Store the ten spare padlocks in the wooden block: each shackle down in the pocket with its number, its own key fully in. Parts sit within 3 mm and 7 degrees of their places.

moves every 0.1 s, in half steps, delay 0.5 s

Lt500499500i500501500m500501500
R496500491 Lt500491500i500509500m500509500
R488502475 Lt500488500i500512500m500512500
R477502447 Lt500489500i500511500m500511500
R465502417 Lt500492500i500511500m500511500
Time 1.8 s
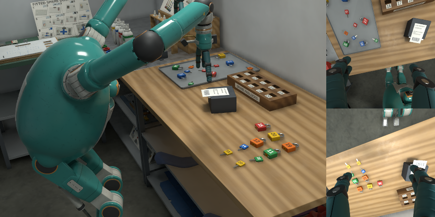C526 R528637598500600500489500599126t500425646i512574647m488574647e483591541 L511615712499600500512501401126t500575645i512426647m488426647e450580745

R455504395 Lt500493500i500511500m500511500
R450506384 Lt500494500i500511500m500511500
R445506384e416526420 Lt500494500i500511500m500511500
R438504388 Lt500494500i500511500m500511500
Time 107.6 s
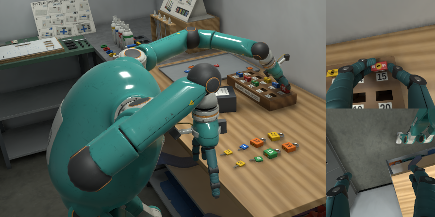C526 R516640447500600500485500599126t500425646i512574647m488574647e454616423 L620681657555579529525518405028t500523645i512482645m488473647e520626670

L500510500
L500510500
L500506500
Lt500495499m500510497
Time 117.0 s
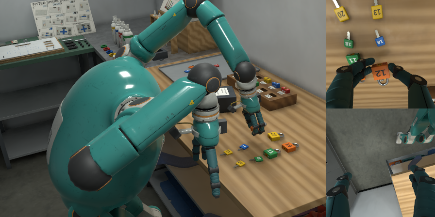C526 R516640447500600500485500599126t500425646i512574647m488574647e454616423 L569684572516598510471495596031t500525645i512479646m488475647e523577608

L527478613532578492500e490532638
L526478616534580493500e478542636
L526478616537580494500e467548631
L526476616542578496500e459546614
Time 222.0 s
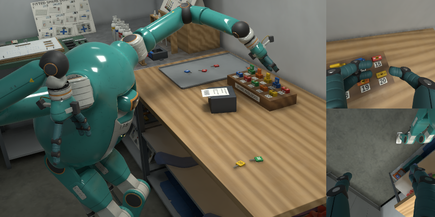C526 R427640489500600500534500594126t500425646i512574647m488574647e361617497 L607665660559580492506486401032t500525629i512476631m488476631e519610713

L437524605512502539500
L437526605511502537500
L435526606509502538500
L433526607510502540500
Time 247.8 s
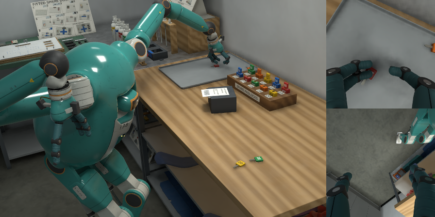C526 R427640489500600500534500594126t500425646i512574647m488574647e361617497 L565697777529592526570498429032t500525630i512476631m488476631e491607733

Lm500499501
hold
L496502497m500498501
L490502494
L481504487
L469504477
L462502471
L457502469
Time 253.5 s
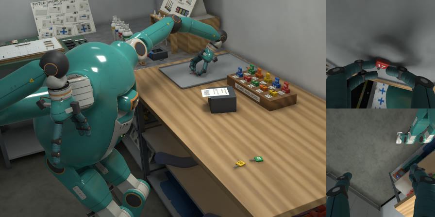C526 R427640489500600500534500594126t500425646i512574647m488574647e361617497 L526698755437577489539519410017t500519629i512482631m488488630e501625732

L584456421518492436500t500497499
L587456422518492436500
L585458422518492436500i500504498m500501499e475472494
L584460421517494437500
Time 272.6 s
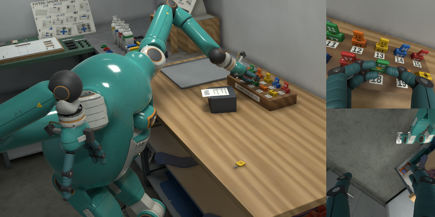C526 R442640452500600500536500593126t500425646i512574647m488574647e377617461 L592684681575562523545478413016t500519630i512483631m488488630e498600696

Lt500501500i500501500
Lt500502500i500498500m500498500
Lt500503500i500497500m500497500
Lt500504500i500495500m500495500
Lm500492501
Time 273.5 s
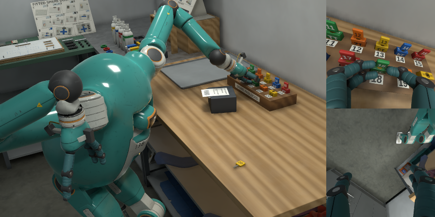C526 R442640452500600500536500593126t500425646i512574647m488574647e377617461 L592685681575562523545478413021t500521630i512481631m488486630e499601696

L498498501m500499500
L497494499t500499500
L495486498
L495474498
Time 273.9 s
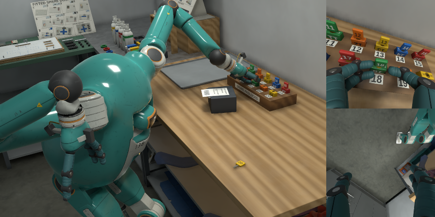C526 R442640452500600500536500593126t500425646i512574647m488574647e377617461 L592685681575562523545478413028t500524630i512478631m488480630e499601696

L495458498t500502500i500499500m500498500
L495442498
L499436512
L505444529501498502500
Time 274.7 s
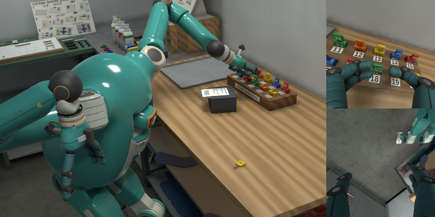C526 R442640452500600500536500593126t500425646i512574647m488574647e377617461 L590673681575562523545478413031t500525630i512477631m488477631e493596696

L520518619504490509500e533504495
L520520619503490507500
L521518620503492507500
L521520620504492509500
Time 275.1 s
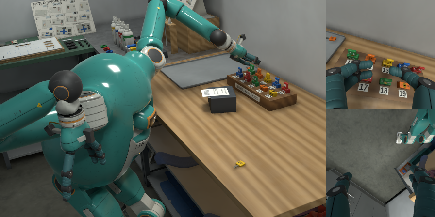C526 R442641452500600500536500593126t500425646i512574647m488574647e377617461 L594668699571565527549482415031t500525630i512477631m488476631e490592694

L523518620506490508500
L524518621506490508500
L520524612504490509500
L517534596503492507500
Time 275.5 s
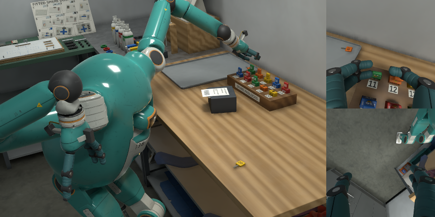C526 R442640452500600500536500593126t500425646i512574647m488574647e377617461 L598672721565569532555486418031t500525630i512477631m488476631e496593693

L514544571504494505500
L509552542504496503500
L503550521
L500536509
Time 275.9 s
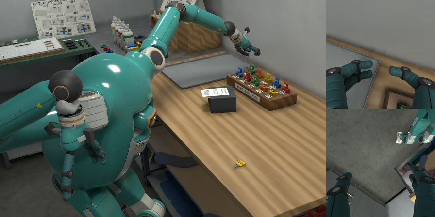C526 R442640452500600501536500593126t500425646i512574647m488574647e377617461 L603676748558572538561493421032t500525630i512477631m488476631e506603695

L499520503
L499508498
hold
hold
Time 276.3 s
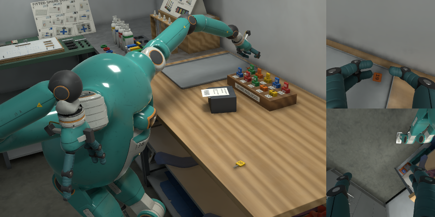C526 R442640452500600500536500593126t500425646i512574647m488574647e377617461 L605687761554573541564496424032t500525630i512477631m488476631e518619694

hold
hold
L506506493
L509514487
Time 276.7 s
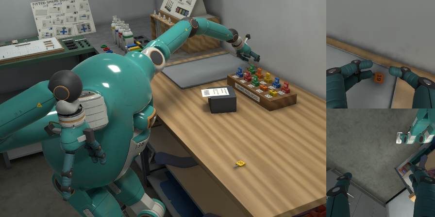C526 R442640452500600500536500593126t500425646i512574647m488574647e377617461 L605690762554573542564496424032t500525630i512477631m488476631e519621694

L513522481
L514526478
L510526484
L505522491
L501514497
L498510501
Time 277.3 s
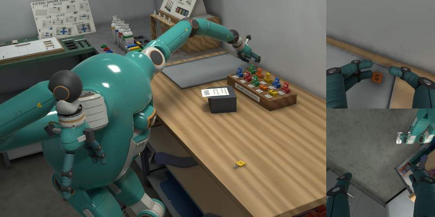C526 R442640452500600500536500593126t500425646i512574647m488574647e377617461 L606691760554573542565496424032t500525630i512477631m488476631e519621694

L498506501
hold
Lm500498501
hold
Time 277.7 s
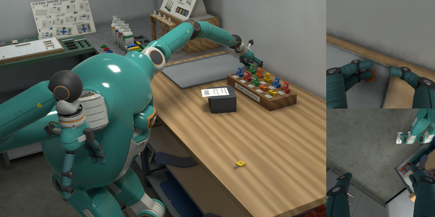C526 R442640452500600500536500593126t500425646i512574647m488574647e377617461 L608696757554573542565496424032t500525630i512477631m488476631e521624693

hold
L493504499499500503500
L484504499495498504500m500498501
L472504498494498507500m500497502
L462506498494500510500
L454506497492500511500
L452506496490500511500
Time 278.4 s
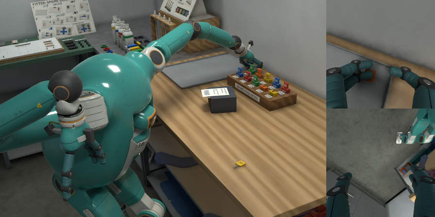C526 R442640452500600500536500593126t500425646i512574647m488574647e377617461 L608697757554573542565496424031t500525630i512477631m488477630e521624693

L450506497490500511500m500497502
L450506497490500511500
L450506497491500513500m500496502
L450506497491500513500
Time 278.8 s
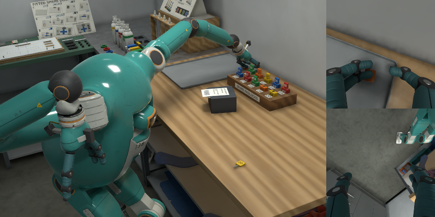C526 R442640452500600500536500593126t500425646i512574647m488574647e377617461 L601697757549578539565497424031t500525630i512477631m488477630e518619694

L452506496490500511500
L452506496490500511500
L452506496490500511500
L456506496490500511500
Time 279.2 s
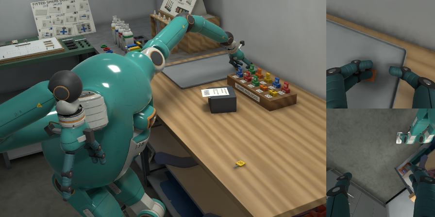C526 R442640452500600500536500593126t500425646i512574647m488574647e377617461 L591698756543584534566497425032t500525630i512477631m488477630e513614695

L466506498493500508500
L478504499496500506500m500497503
L488500499497500504500
L497494499499502503500
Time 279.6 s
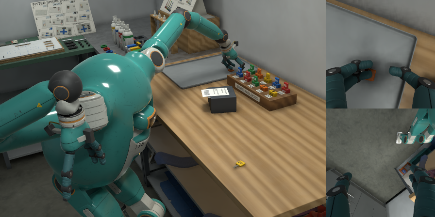C526 R442640452500600500536500593126t500425646i512574647m488574647e377617461 L581698755536589529566498425032t500525630i512477631m488476630e511611696

L498486501503506505500
L498480501508514512500m500499500e492494502
L494482501516530525500m500502498
L492488502523546540500
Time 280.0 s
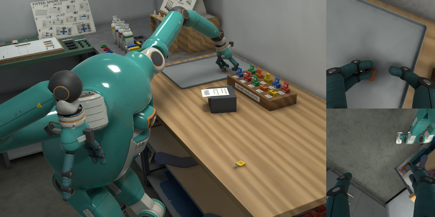C526 R442640452500600500536500593126t500425646i512574647m488574647e377617461 L574698755531592525566498425032t500525630i512477631m488476630e509609696

L490494502526554550500
L491494504525558552500m500501499
L488498503519558555500
L486502504517556559500
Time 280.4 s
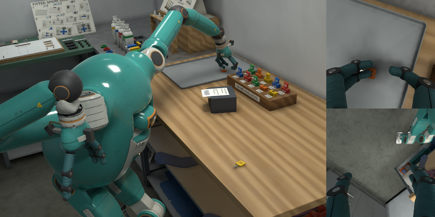C526 R442640452500600500536500593126t500425646i512574647m488574647e377617461 L573696755527593525562503421033t500525630i512477631m488473633e508608696

L488506503513556560500
L488510503509556562500
L488512503506552564500
L490510502502548561500
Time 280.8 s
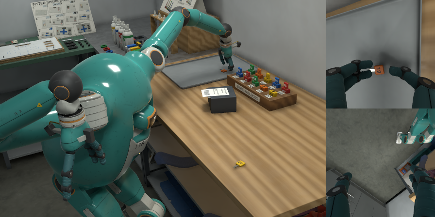C526 R442640452500600500536500593126t500425646i512574647m488574647e377617461 L571693756507593536521534408032t500525630i512477631m488475631e511609695

L492508502500536547500
L495506503499524531500
L496502502501512517500
hold
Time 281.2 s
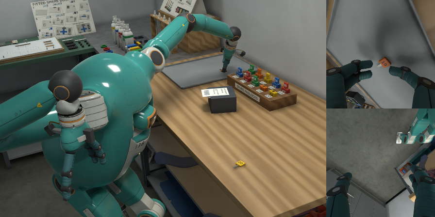C526 R442640452500600500536500593126t500425646i512574647m488574647e377617461 L567694757481585549457537418032t500525630i512477631m488476631e519619694

L500500500500500500500
hold
hold
L499506503
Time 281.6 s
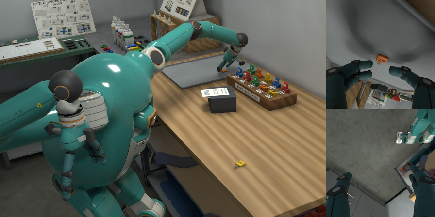C526 R442640452500600500536500593126t500425646i512574647m488574647e377617461 L565695758467577555430519431032t500525630i512477631m488476631e523625692

L496510506
L496516506499502498500
L498518505t500496500i500505499m500504500
L499516503t500490500i500506499m500510500
L500512500m500507500
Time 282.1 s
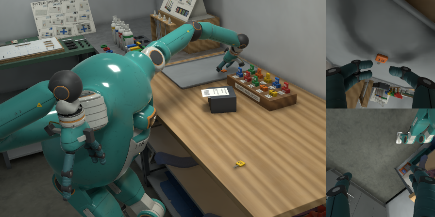C526 R442640452500600500536500593126t500425646i512574647m488574647e377617461 L565696758467576555429519432032t500525630i512477631m488476631e523625692

Lt500497500i500505500m500505500
Lt500504500i500501500m500500499
Lt500502498i500503499m500501499
Lt500499498m500501499
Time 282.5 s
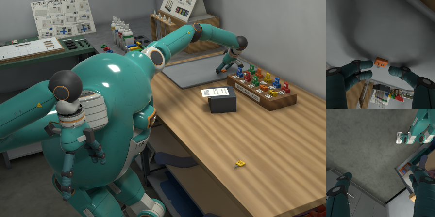C526 R442640452500600500536500593126t500425646i512574647m488574647e377617461 L564699759468577555429519432025t500521630i512480631m488479631e523627692

Li500503499
Lt500497499i500504499m500503499
hold
L499494498m500502500
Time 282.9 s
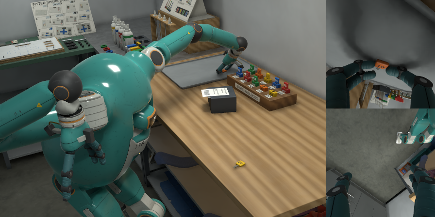C526 R442640452500600500536500593126t500425646i512574647m488574647e377617461 L564700759468577555429519432021t500520630i512481631m488483630e523627692

L500484500i500505499
L503464501
L502446499t500499500i500503500
L500428500
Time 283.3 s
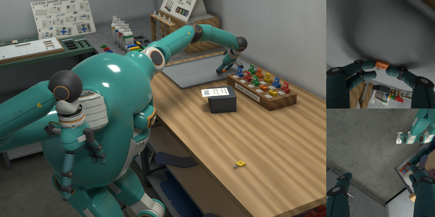C526 R442640452500600500536500593126t500425646i512574647m488574647e377617461 L564700759468577555429519432019t500519628i512482630m488485629e523627692

L501422497i500503499
L507426486500496491500t500498500i500504499
L514434469501490479500
L523450441501482464500
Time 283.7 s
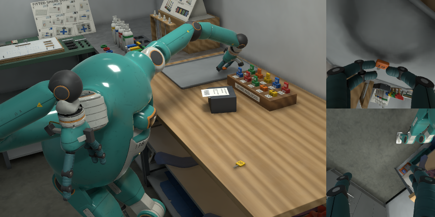C526 R442640452500600500536500593126t500425646i512574647m488574647e377617461 L564694759468577555429519432018t500519629i512482631m488486629e522625692

L531468417500476449500
L539480400498470439500e444454509
L542486392493464435500
L543488389488462433500t500497498m500501500
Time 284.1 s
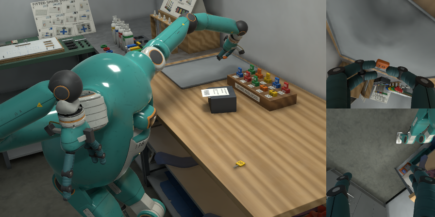C526 R442640452500600500536500593126t500425646i512574647m488574647e377617461 L566676756472579555433525430018t500519630i512483631m488486629e516613694

L542488387485462434500t500496498i500504498
L544490387480464434500
L544490387478464435500
L542490387473464438500t500497498
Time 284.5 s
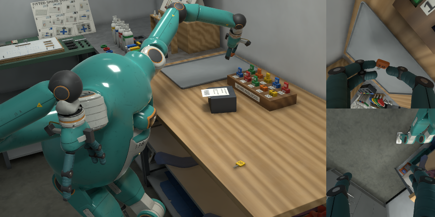C526 R442641452500600500536500593126t500425646i512574647m488574647e377617461 L573672738494585552460545420018t500519630i512483631m488486629e507604695

L543490389468464438500t500498499i500504498
L543490389467466438500m500499501e501510506
L541494390464468442500e514522507
L538506402465474448500
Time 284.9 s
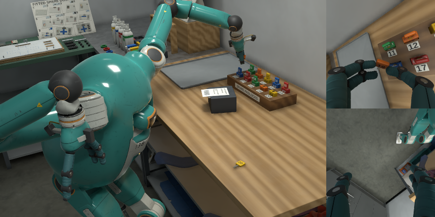C526 R442640452500600500536500593126t500425646i512574647m488574647e377617461 L583669713525586544507544410017t500519630i512483631m488487629e499598695

L531522421469480457500
L519534447478486473500
L509544472489492485500
L504538489495496494500
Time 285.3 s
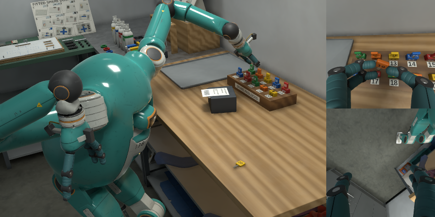C526 R442640452500600500536500593126t500425646i512574647m488574647e377617461 L593666688554576536544511411017t500519630i512483631m488487630e497598696

L501526497
L500514500
hold
hold
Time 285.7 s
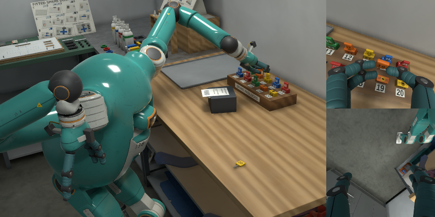C526 R442640452500600500536500593126t500425646i512574647m488574647e377617461 L600673672570565530555479419018t500519630i512483631m488487630e505604696

hold
hold
L497500495501500497500
L496502486500500496500
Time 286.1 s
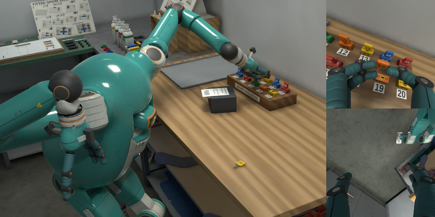C526 R442640452500600500536500593126t500425646i512574647m488574647e377617461 L600677672570565530555478419017t500519630i512483631m488487630e507605695

L494508478500500496500
L494510474500498496500
L494508478
L497506488
hold
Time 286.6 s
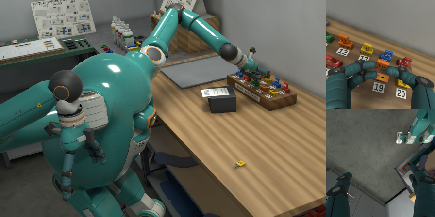C526 R442640452500600500536500593126t500425646i512574647m488574647e377617461 L600676671571564530554477419017t500519630i512483631m488487630e507605695

hold
hold
L500500500499500498500
hold
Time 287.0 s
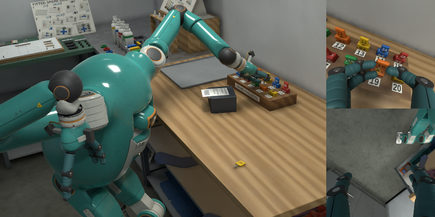C526 R442640452500600500536500593126t500425646i512574647m488574647e377617461 L598678666572562531555476420018t500519630i512483631m488487630e510607695

hold
L500502500
L502504499
L504506498
L502508499
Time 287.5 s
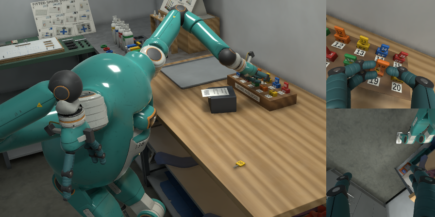C526 R442640452500600500536500593126t500425646i512574647m488574647e377617461 L598678666573562530554475420018t500519630i512483631m488487630e510607695

L500510500
L500510500
L500510500
L500510500
L500510500
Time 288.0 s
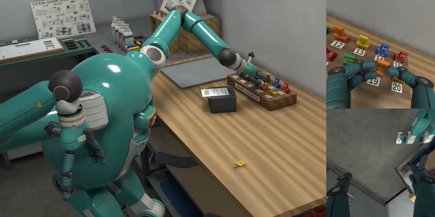C526 R442640452500600500536500593126t500425646i512574647m488574647e377617461 L599679666573562530554475420018t500519630i512483631m488487630e510608695

L500510500500502500500
L502510499
L500510500
L500510500
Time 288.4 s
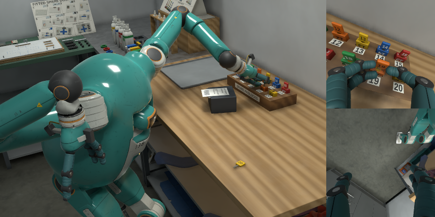C526 R442640452500600500536500593126t500425646i512574647m488574647e377617461 L599682666573562530554475420018t500519630i512483631m488487630e512609694

L501506502
hold
L500500500
hold
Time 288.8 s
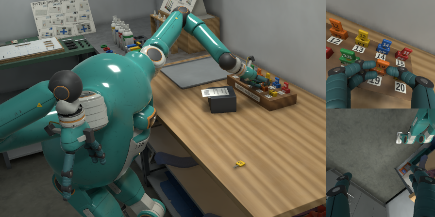C526 R442640452500600500536500593126t500425646i512574647m488574647e377617461 L599683666573562530554475419018t500519630i512483631m488487630e512609694

Lt500498499i500503499
Lt500499500i500501500
Lt500501500i500499500m500499500
Lt500502500i500498500m500497500
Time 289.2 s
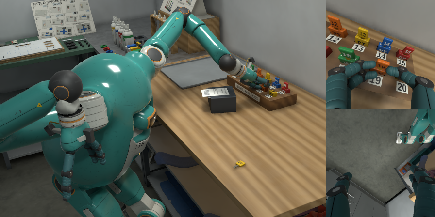C526 R442640452500600500536500593126t500425646i512574647m488574647e377617461 L599685666573562530554475419018t500519630i512483631m488487630e513610694

Lt500504500i500496500m500496500
Lt500505500i500495500m500495500
Lt500503500i500497500m500494500
Lt500501499
hold
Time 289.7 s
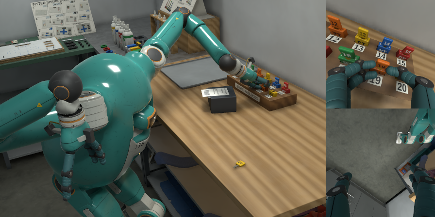C526 R442640452500600500536500593126t500425646i512574647m488574647e377617461 L599685666573562530554475419018t500520630i512483631m488486630e513610694

Lt500499499i500500499
Lt500499500
L498496501
L497492499
